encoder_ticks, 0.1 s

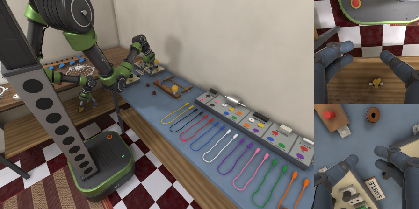R joints -29 17 101 -25 -92 -139, 547 -13 887, -8 3 -100, -94 32 9, 24, tips 0 -21 146, 12 20 146, -12 20 146. L joints -7 -39 104 0 -104 0, 104 219 619, 0 0 -100, -99 12 0, 40, tips 0 29 145, 12 -28 147, -12 -28 146. Torso joints 596. Base. Camera -31 -824 1413, 48 59 -65, 77 -64 0
1721,2239,3203,1762,1000,466,24,0,-21,146,12,20,146,-12,20,146,1972,1604,3228,2047,863,2044,40,0,29,145,12,-28,147,-12,-28,146,596,0,0,2048

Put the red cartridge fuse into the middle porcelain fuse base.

1817,2225,3203,1797,1049,403,24,0,-21,146,12,20,146,-12,20,146,1972,1604,3228,2047,863,2045,40,0,29,145,12,-28,147,-12,-28,146,596,0,0,2048
